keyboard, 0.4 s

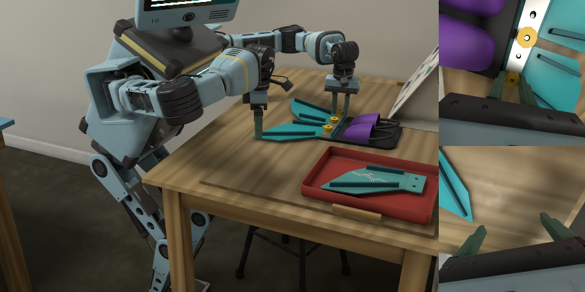R 97 582 1304, -1 100 0, -4 0 -100, 110. L 406 650 1572, 0 100 -1, -92 1 39, 27. Base. Camera 703, -1 44 90, 100 3 0

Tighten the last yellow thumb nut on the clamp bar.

R> x1 L> f3 e49 x27
